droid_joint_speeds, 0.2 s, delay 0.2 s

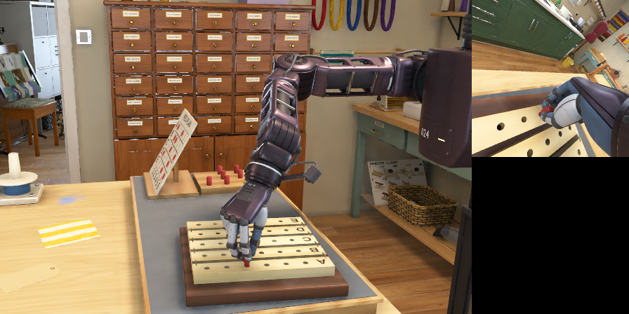R joints 92 3 -109 80 -114 43 -129, 532 157 102, 0 0 -100, 75 67 0, 5, tips 13 30 104, 20 47 105, 5 50 104, -9 35 47, -18 35 43. Torso joints 727. Base. Camera 683 905 480, -16 -95 -27, -99 16 2

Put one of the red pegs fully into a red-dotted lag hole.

[0.08, 0.02, 0.04, 0.05, 0.07, 0.05, -0.02, 0.87, 0.000, -0.028, 0.005, 0.002, 0.017, 0.003, 0.000, 0.021, 0.001, 0.000, 0.000, 0.000, 0.000, 0.000, 0.000, 0.000, 0.000, 0.000, 0.00]
